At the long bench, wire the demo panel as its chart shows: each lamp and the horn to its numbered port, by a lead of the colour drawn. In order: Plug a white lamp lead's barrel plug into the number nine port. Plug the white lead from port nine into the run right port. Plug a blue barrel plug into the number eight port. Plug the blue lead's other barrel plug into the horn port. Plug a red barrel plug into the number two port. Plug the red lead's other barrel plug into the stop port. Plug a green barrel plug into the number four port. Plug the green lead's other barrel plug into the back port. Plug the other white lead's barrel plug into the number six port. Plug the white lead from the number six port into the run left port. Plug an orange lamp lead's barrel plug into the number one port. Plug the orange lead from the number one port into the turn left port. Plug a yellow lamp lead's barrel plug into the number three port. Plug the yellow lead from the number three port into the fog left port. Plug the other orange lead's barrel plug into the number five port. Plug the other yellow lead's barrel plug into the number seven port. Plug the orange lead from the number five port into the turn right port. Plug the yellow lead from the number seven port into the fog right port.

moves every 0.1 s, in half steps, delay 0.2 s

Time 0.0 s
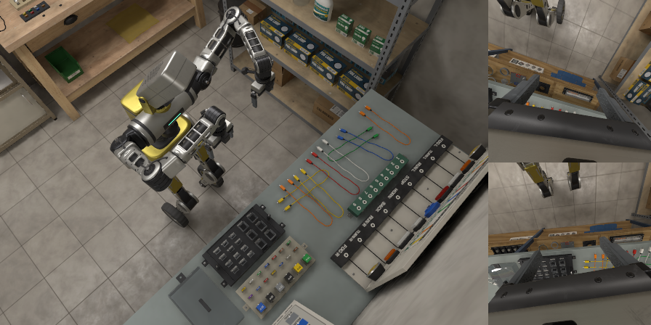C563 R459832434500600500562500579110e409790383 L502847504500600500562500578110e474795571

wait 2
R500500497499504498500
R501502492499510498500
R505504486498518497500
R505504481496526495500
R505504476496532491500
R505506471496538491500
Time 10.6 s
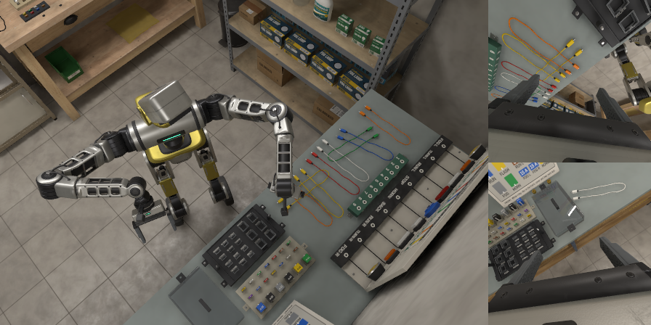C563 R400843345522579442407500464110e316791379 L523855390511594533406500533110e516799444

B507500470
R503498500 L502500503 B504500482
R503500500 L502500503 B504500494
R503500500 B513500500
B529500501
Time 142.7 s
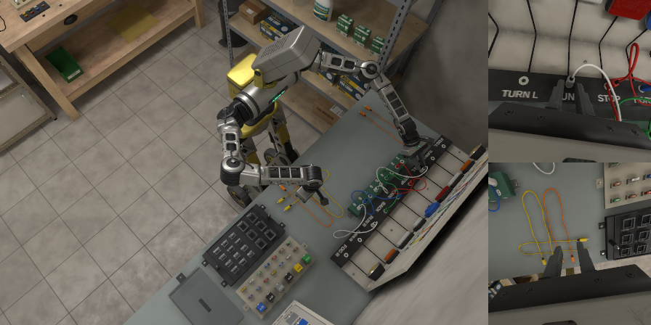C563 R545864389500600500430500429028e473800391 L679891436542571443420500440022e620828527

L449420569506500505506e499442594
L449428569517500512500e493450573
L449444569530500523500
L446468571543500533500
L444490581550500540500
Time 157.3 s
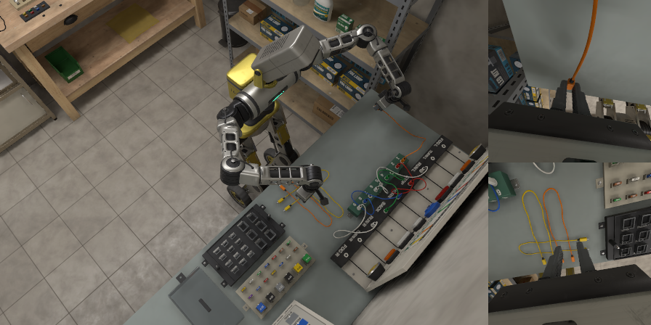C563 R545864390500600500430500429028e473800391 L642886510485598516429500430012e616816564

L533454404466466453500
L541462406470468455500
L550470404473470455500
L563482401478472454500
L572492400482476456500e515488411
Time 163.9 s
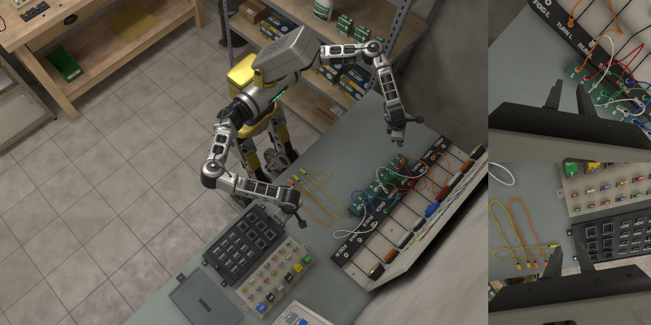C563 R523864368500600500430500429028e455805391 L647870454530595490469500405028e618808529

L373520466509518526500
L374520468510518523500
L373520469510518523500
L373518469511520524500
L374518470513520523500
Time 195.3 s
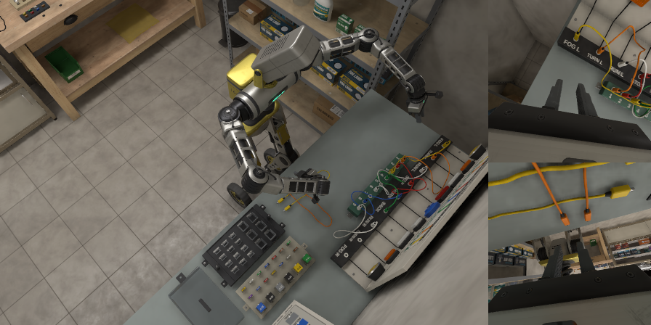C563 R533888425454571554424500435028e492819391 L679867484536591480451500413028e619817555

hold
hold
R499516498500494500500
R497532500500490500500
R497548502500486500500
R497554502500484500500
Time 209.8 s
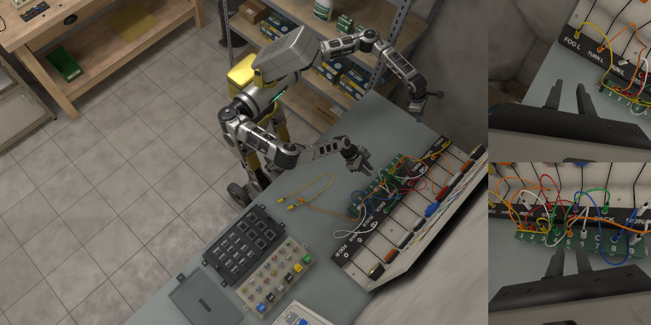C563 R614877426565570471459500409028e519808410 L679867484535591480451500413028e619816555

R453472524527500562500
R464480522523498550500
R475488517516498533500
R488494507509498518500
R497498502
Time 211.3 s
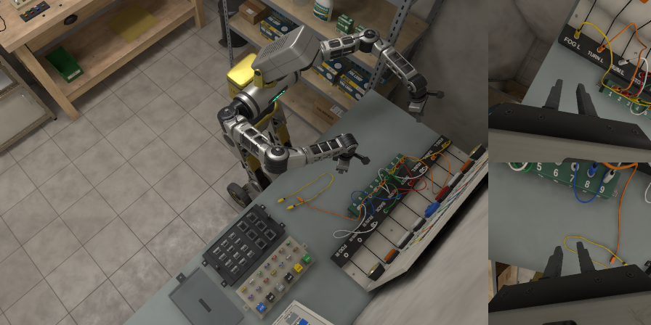C563 R579873422500600500479500402028e509808402 L679867484535591480451500413028e619816555

R393526443502468539500
R393524443499468538500e469500483
R394528440494470542500
R395528439492470546500
R401530443492472546500
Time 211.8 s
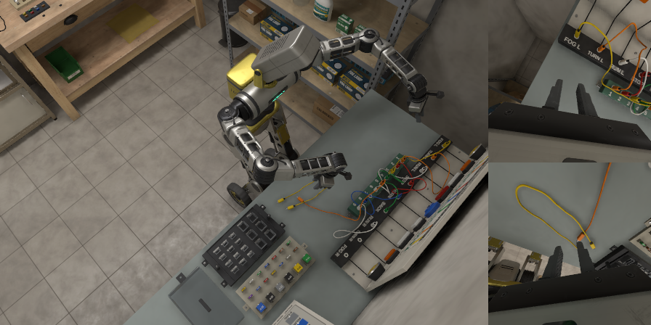C563 R550880407466594497509500400028e500810396 L679867484535591480451500413028e619817555

R410528445490474543500
R432522457490480533500
R457514473491486522500
R479506486496492511500
hold
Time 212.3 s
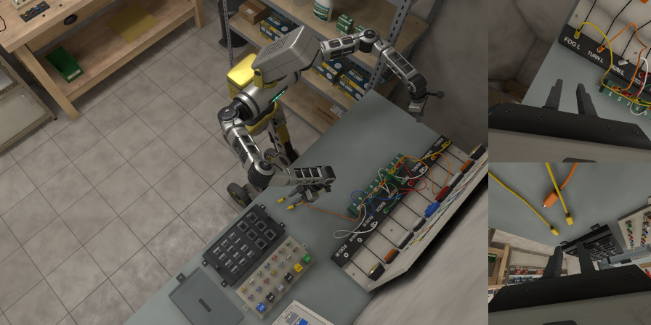C563 R527887394438576480531500405028e498813394 L679867484535591480451500413028e619817555

hold
hold
hold
R506516501
R513532500500498497500
R517546499502498493500
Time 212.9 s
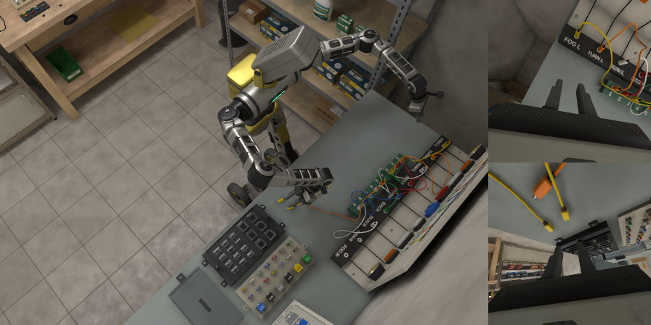C563 R526888393436573478533500406028e499814394 L679867484536591480451500413028e619817555

R517554499502498493500
R512548499501498494500
R506536501500498497500
R503524500
R500518500
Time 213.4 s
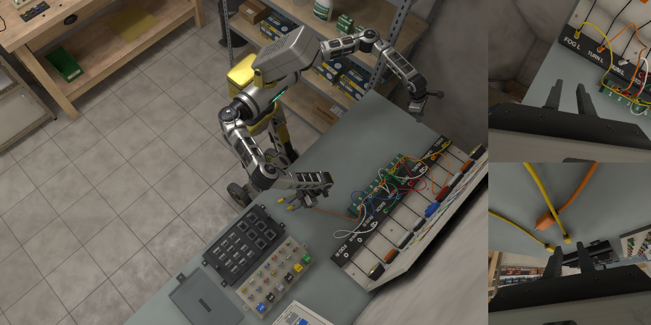C563 R530900393439576478535500406028e502821395 L679867484535591480451500413028e619817555

hold
R500502500
R500500500500500500472
hold
hold
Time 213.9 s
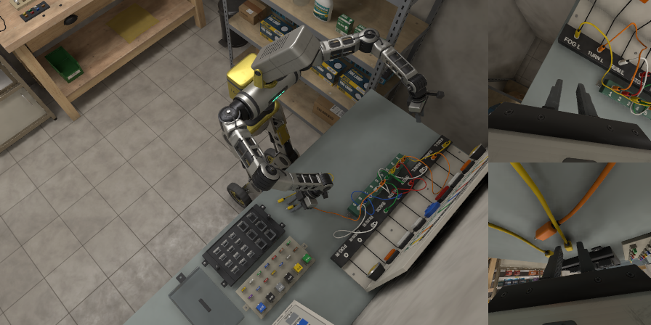C563 R530903393440576478535500406012e503822395 L679867484535591480451500413028e619817555

hold
hold
hold
R501482502502500493500
R508464504506502485500
R527446515509512473500
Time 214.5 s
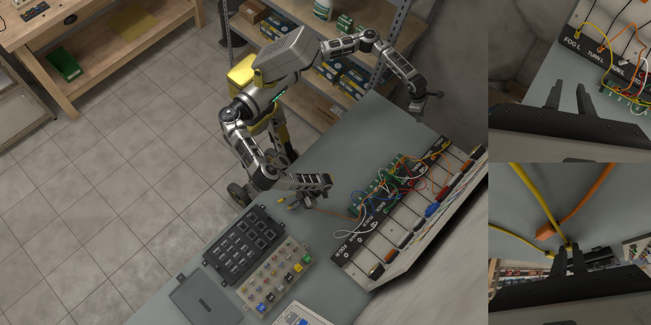C563 R530903393439576478535500406012e503823395 L679867484535591480451500413028e619817555

R547436529512522463500
R575440546512534456500e480462497
R595450558509544453500e497476502
R609454563504550449500e504482505 L500500500
R612456561500552447500e508482507
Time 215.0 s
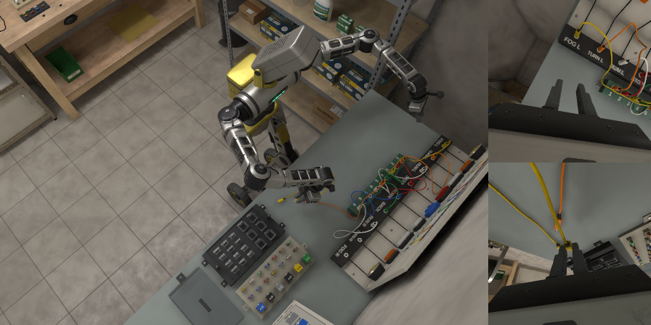C563 R540889399461592492520500402012e495813393 L679867484535591480451500413028e619817555

R613456559497552447500e517478512
R613456555493550448500
R614462547486550448500
R614470534478550449500
R613482517474548449500
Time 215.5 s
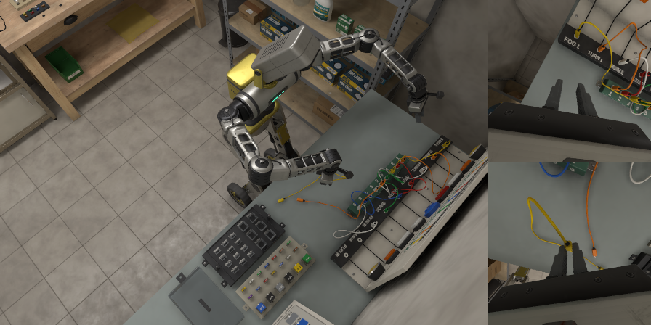C563 R573876416510599496468500405012e501806397 L679867484535591480451500413028e619817555

R611492503470544450500
R604504491468538454500
R589514482468530462500
R564520479475518471500
R539520478483506481500
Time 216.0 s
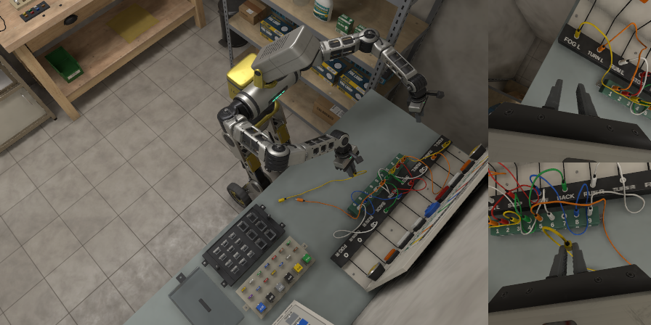C563 R602873418543582461433500426012e519805410 L679867484536591480451500413028e619817555

R516514485
R505504494496500498500
hold
hold
hold
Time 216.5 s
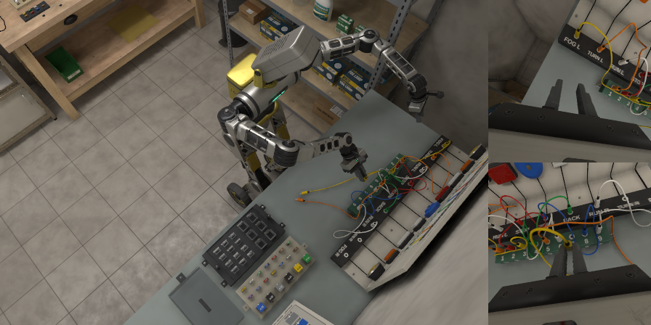C563 R609876415549572451429500429012e522809413 L679867484535591480451500413028e619817555

hold
hold
R516510488
R535518476
R550528470499500498500
R551536468
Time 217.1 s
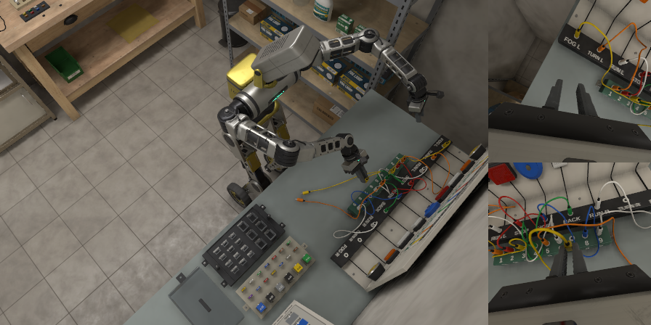C563 R612878412549572451429500430012e524811414 L679867484536591480451500413028e619817555

R537546476
R517552487e518536517
R504546495
R496534495
R489520486
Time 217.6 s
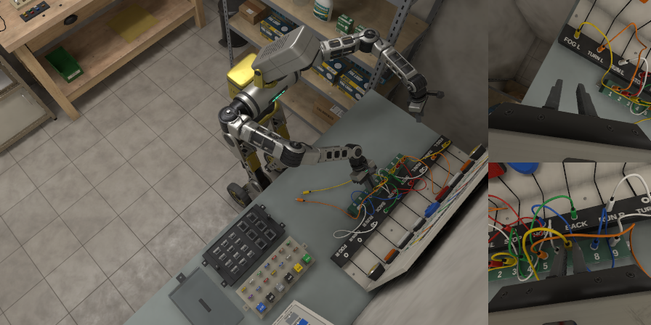C563 R620890406549571450429500429012e529822418 L679867484536591480451500413028e619816555

R484508479
R489500486
hold
R504500505
R506502508
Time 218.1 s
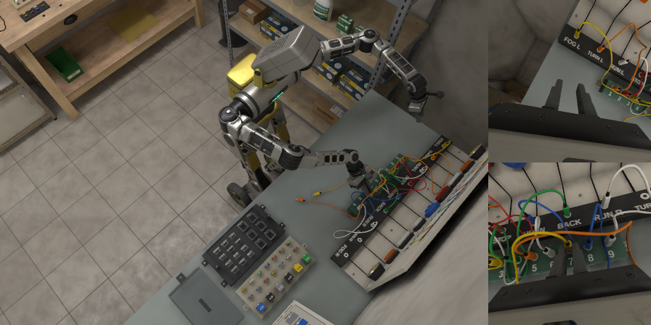C563 R618893403550571450429500429012e527823416 L679867484535591480451500413028e619816555

R505508506
R501514502
R501524502
R501536502
R501542502
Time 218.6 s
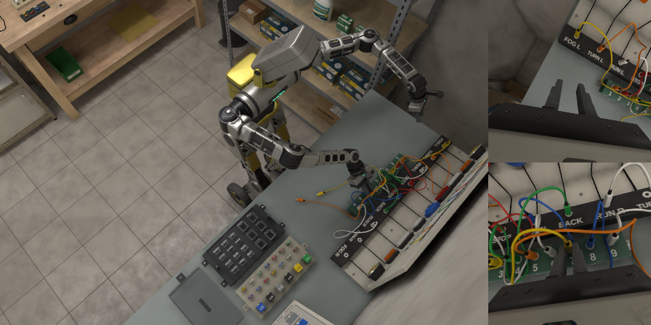C563 R619894404550571450429500430012e528824417 L679867485536591480451500413028e619816555

R501544502
R501540502
hold
hold
R501518502
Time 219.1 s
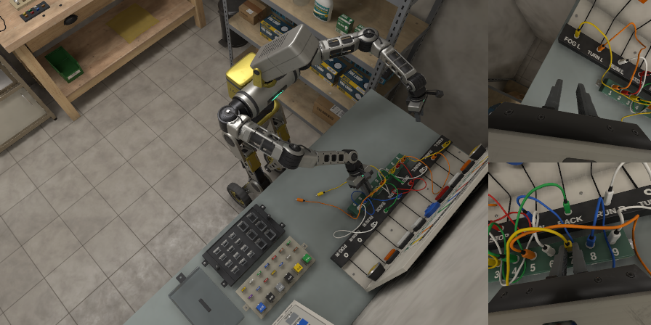C563 R618895404550569448429500430012e528826418 L679867485536591480451500413028e619816555

R498500501
R498496501
hold
hold
R500496503
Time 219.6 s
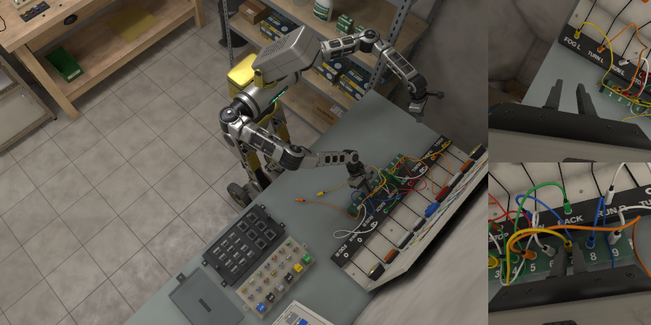C563 R619895404549571450429500430012e528825417 L679867484535591480451500413028e619816555

R500496503500500500510
hold
hold
hold
R499500498
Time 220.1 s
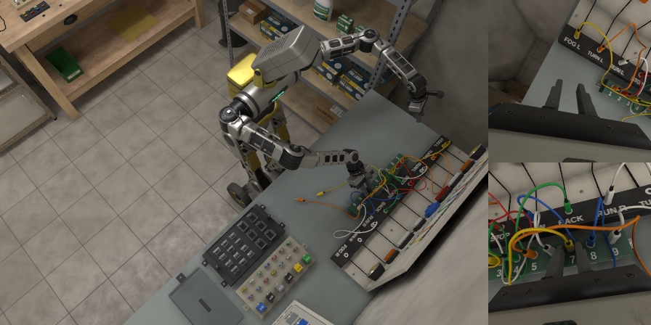C563 R618895404549571450429500430022e528825417 L679867484535591480451500413028e619816555

hold
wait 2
R495494504
R490484510
R477466523
R464448535e485444487
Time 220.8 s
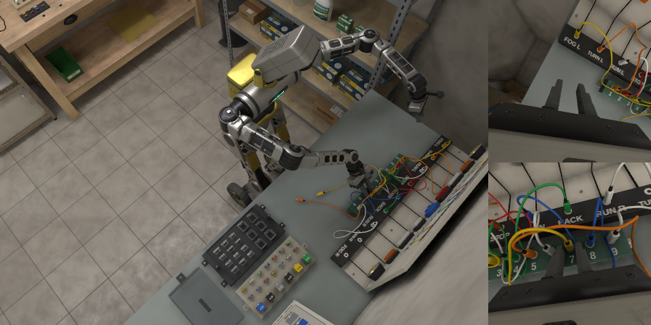C563 R618894405549571450429500430022e527823416 L679867484535591480451500413028e619816555

R454432548
R446424554502500503506
R446430554511502511500
R449444549519502521500
R456460544531500534500
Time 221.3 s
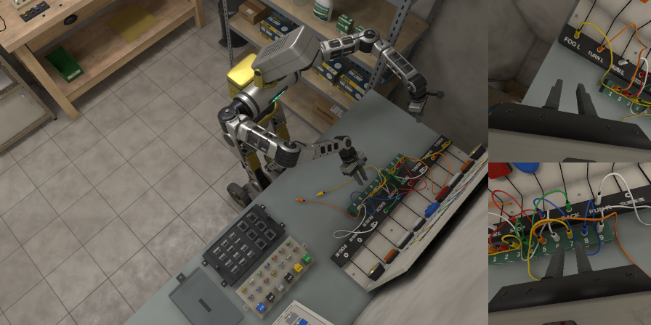C563 R608880415549572451429500429027e522810413 L679867484535591480451500413028e619817555

R456474538541498544500
R448488524545494546500
R435500507544490544500
R419516484538482544500
R405530465533474540500
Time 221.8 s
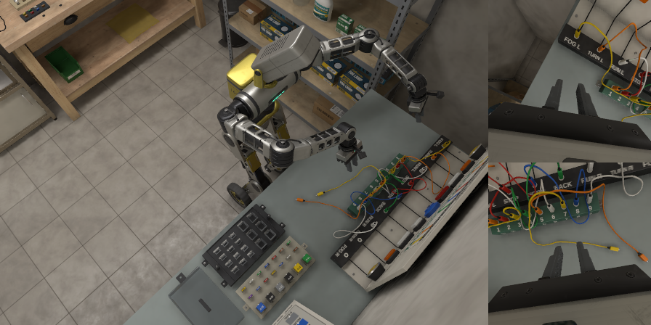C563 R595870426524594476430499428028e517804409 L679867484535591480451500413028e619817555

R397536451530472540500
R393536446527472542500
R393538446526472543500
R395540445524472547500
R399542447522472549500
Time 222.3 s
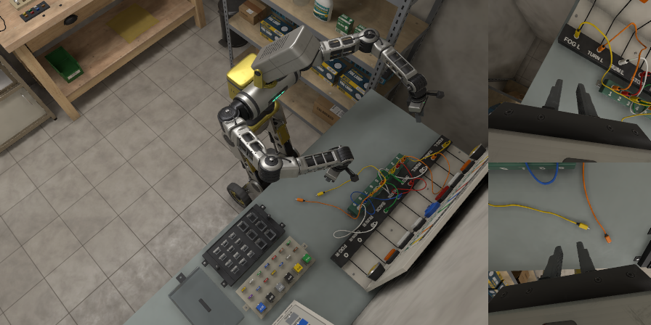C563 R567877415484598509450500413028e504815397 L679867484535591480451500413028e619817555

R408540452519474548500e508530501
R429530463513482540500e516514508
R456520476506488528500e517508509
R480508487504494515500e513504507
Re505500504
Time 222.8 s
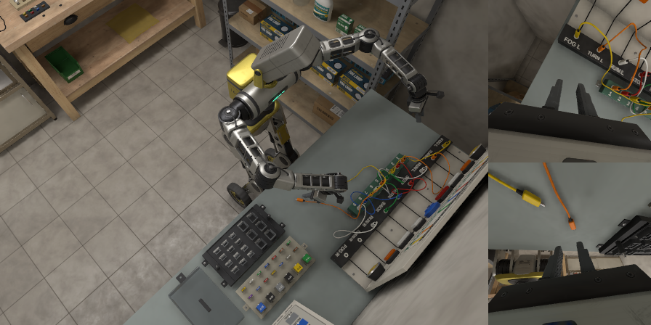C563 R543887403444581518470501405028e505821397 L679867484535591480451500413028e619816555

R500500500
hold
hold
hold
R500516500500496500500
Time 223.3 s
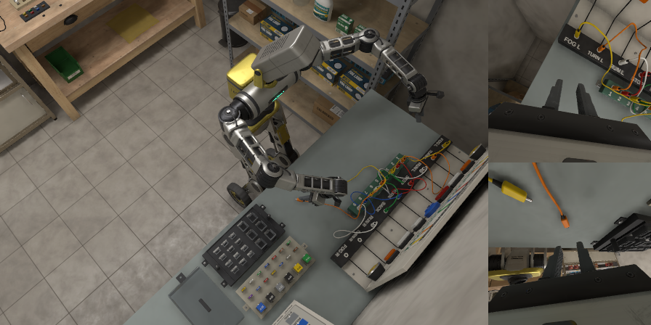C563 R542888402441579518471500404028e506821397 L679867484535591480451500413028e619816555

R498532501500492500500
R500548503498490501500
R500554503498490501500
R500548503500494500500
R500536500
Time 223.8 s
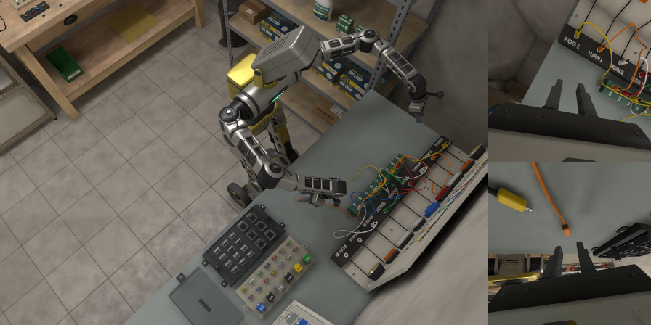C563 R542897403439578514478500403028e508826399 L679867484535591480451500413028e619816555

R500524500
R500516500
R500508500
hold
R500500500
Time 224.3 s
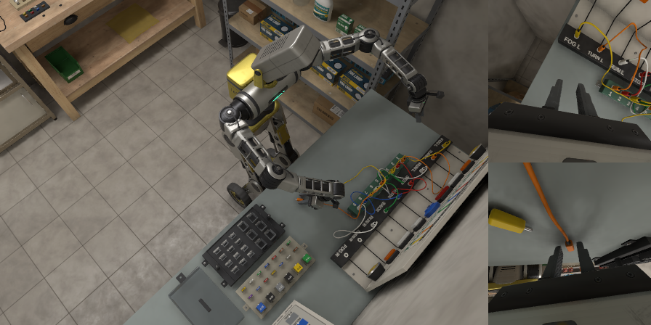C563 R542903403439578514478500402028e509830400 L679867484535591480451500413028e619816555

R500500500500500500472
hold
hold
hold
hold
hold
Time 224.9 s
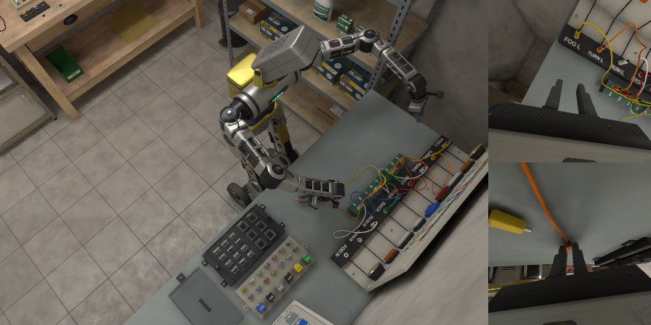C563 R542903403439578514478500402012e509830400 L679867484535591480451500413028e619816555

R500486500498500494500
R503466498496500485500
R515446493494504472500
R526434491491510459500
R538436484487518450500
R547444476483524445500
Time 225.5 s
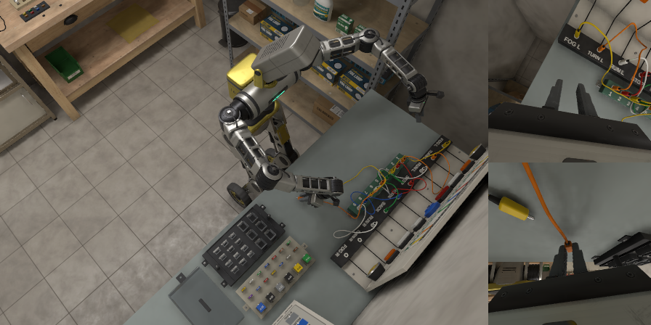C563 R544895402452587511476499403012e500820394 L679867484535591480451500413028e619816555

R555450473482528443500e437460483
R557450469477528444500
R559450465473528445500
R561452461470528445500
R565462450466528446500
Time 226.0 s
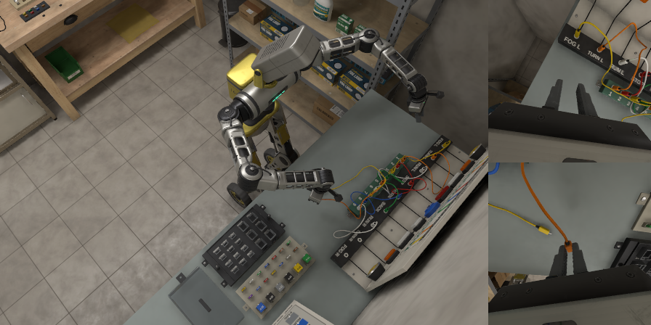C563 R557880395502600498454499411012e484810390 L679867484535591480451500413028e619816555

R572474440464526447500
R579486432462524451500
R583494427462520454500
R580506426465516461500e542526506
R571516431471510469500e546532508
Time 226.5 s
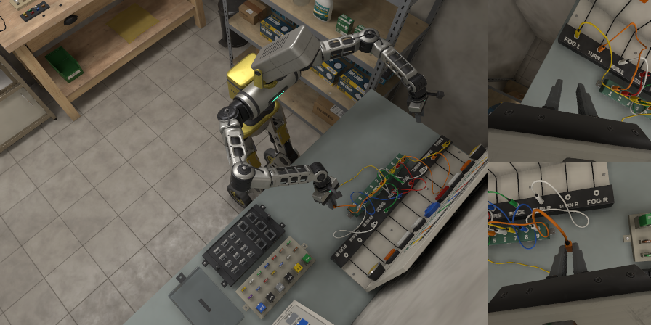C563 R576872379543582462434500425012e484811390 L679867484536591480451500413028e619816555

R554520446479506479500
R535520463486502488500
R517512482
hold
hold
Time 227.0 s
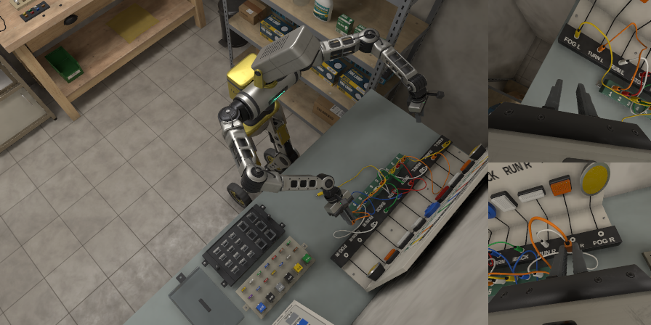C563 R591876365556562444429500429012e493818391 L679867484535591480451500413028e619817555

hold
hold
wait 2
R516508485499500498500
R531518469498500497500
R543530457498500497500
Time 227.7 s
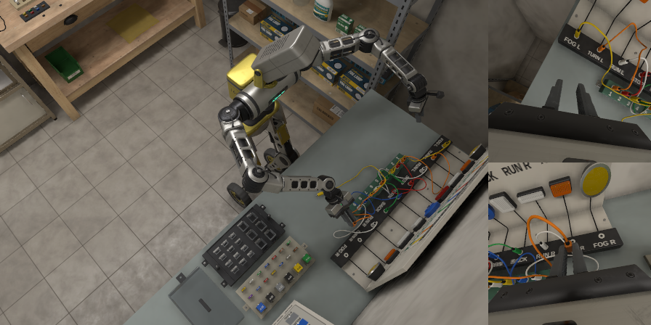C563 R591876365555562444429500430012e494819392 L679867484535591480451500413028e619817555

R543536454496500495500
R531548469
R516554485e527534515
R504546495e514524509
R499534498
